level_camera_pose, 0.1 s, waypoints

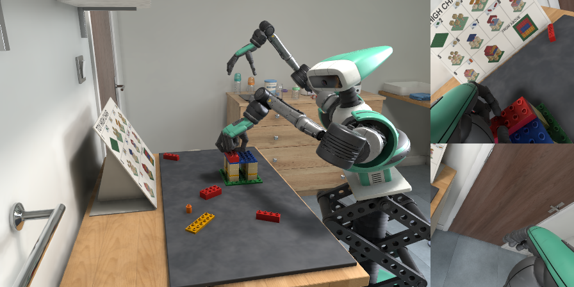R 123 201 1597, 0 100 1, -99 0 16, 96, tips 15 -12 123, 21 106 124, 4 106 125, -13 107 122, -28 104 102. L 54 413 1089, -2 100 1, 99 2 15, 8, tips 17 -32 104, 18 -65 105, 7 -45 63, -10 -43 56, -22 -42 51. Base. Camera 513, 0 32 95, 100 1 0
R531550649500600501401500516096t500500500i500500500m500500500r500500500l500500500 L514603522498600501599502515008t500500500i500500500m500500500r500500500l500500500 B500500500

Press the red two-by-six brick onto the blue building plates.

R529551649500600500401500517096 L513604522496600500599504515000t501489497i502514497r500500501l501500500
